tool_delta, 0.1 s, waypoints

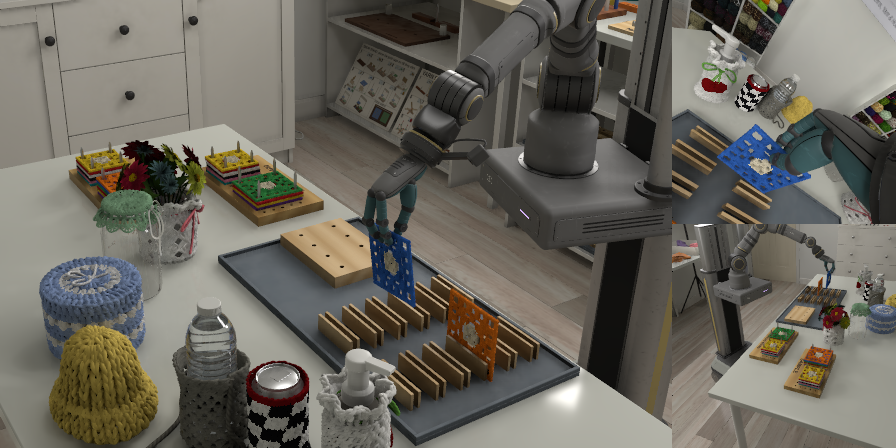R 85 626 1201, -2 99 -13, -88 -8 -48, 2, tips 13 31 104, 19 45 105, 3 46 105. Base. Camera 828, 1 45 89, 100 -1 0

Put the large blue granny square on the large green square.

R448498497509516519498t501507498i499496498m500499499 B500500500
